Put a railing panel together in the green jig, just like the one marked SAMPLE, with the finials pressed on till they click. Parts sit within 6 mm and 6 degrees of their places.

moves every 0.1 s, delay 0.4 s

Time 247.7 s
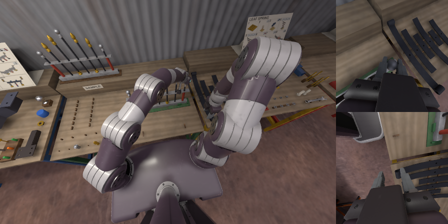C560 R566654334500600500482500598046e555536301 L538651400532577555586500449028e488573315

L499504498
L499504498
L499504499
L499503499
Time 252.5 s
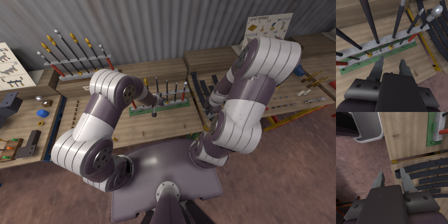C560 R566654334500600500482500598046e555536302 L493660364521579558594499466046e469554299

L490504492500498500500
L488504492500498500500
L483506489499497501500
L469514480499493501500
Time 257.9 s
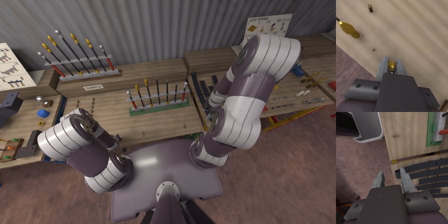C560 R567655334501600500482500598046e556536304 L401716311465585538574500568024e416598295

L520450507500507500500
L527446509501510500500
L532444511501513500500
L534444512501514499500
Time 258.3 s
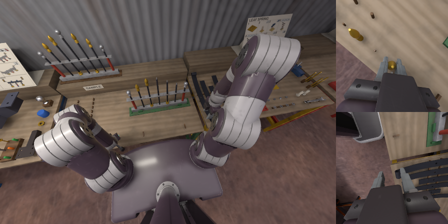C560 R567655334501600500482500598046e556536304 L402707311465585538574500567024e418589294

Re500500499 L534443512501515499500e532445479
L535444513501516499500
L537446515501517499500
L540450519500518499500
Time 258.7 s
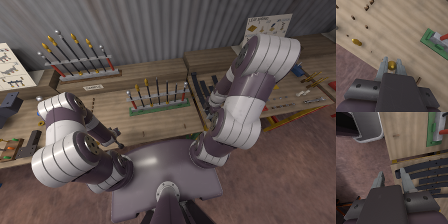C560 R567655334501600500482500598046e556536304 L412685315470585543582501557024e429566291

L543453523500519500500
L547458528501520500500
L550463532501521499500
L552469536501520499500
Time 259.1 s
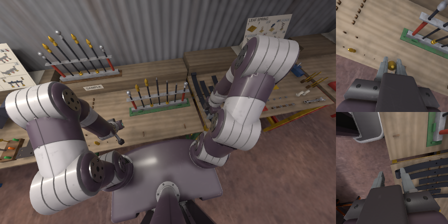C560 R567655334501600500482500598046e556536304 L427662320480585549593500537024e443545280

L553475538501519499500
L556480540500517499500
L556484540500515499500
L553489538501513500500
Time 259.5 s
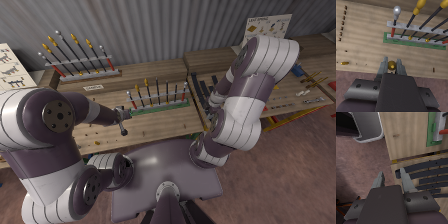C560 R567655334501600500482500598046e556536304 L445644332494585553599500510024e451535268

L549492536502511500500
L540495530502508499500
L529497520501506499500
L520499514501504499500
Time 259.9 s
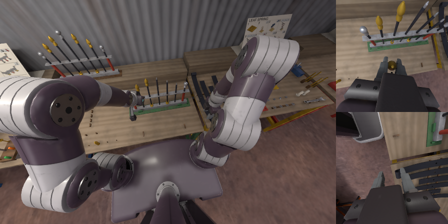C560 R567655334501600500482500598046e556536304 L463637346506585552599500489024e455534274

L516499512501503500500
L515498512501503500500
L516498512500503500500
L518499515500503500500
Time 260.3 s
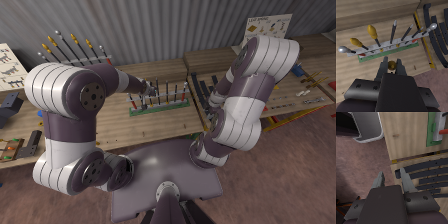C560 R566655334501600500482500598046e556536303 L482635361514584552597500474024e460537283

L529499526501504500500
L541498537501506500500
L547499542501507500500
L548499542502506499500
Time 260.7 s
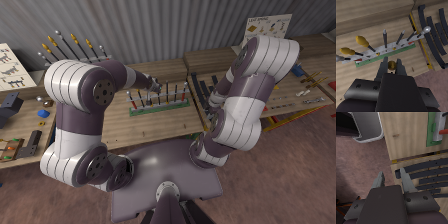C560 R567655334500600500482500598046e556536304 L489635367516584551595500470024e463539288

L544503538502505499500
L538508533502505500500
L524514521
L511517510
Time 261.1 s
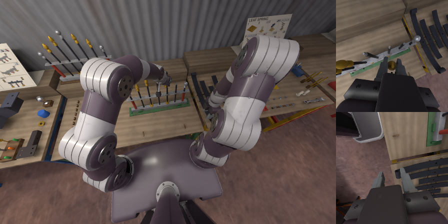C560 R566655334501600500482500598046e556536303 L504635381519585550593501463024e471547299

L503511502
L500503499
L499499498
hold
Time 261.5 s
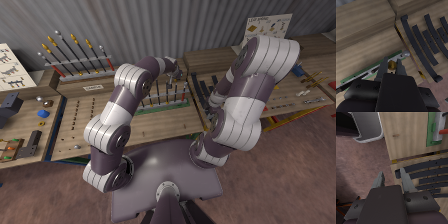C560 R566655334501600500482500598046e555536303 L519638394522584549590502457024e479560310

hold
hold
hold
L498498498
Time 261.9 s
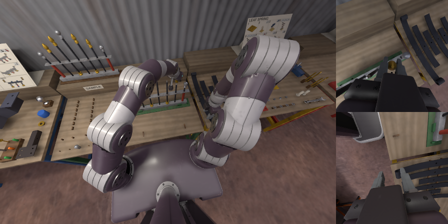C560 R566655334500600500482500598046e556536303 L521642396522584550590501457024e481562311

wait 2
L499499499
hold
L499499499
L499501499
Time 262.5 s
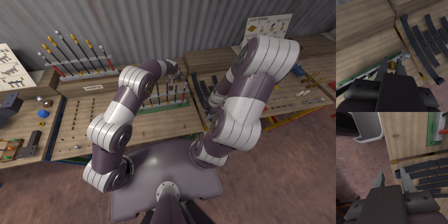C560 R566655334500600500482500598046e556536303 L520642396522584550590501457024e480562311

L499502499
L500502499
L500502499
L499503498
L499504498
L499505498
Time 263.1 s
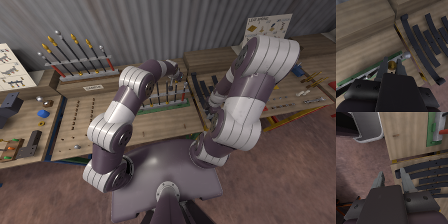C560 R566655334500600500482500598046e556536303 L520643396522584550590501457024e480562312

L499505499
L499504499
L499503499
L499504498
